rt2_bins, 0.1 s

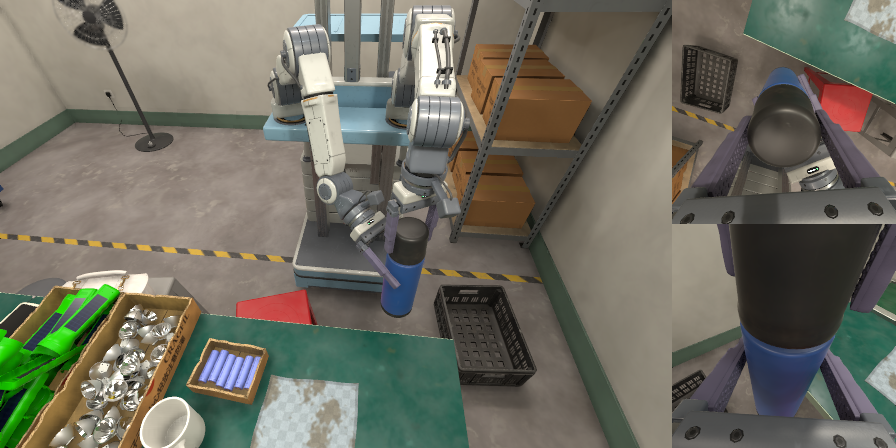R 839 176 908, 60 69 -40, 76 -65 0, 72. L 831 168 997, 0 -1 -100, 47 -88 1, 72. Camera 1254 91 1451, -70 -11 -70, -12 99 -3

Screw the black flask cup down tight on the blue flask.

0 128 128 128 128 128 128 55 128 128 128 127 128 127 0
